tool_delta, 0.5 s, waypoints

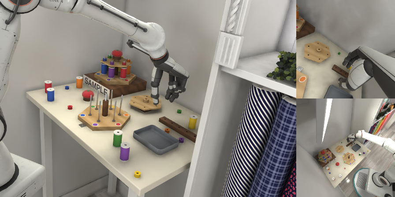R 115 455 1041, 0 100 0, 73 1 68, 54, tips 22 28 176, 34 104 178, 9 102 178, -14 57 93, -30 56 84. Camera 587, 5 41 91, 99 -12 0

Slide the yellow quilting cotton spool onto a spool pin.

R420614535499500500499t499502500i500500500m500501500r500500501l501500501
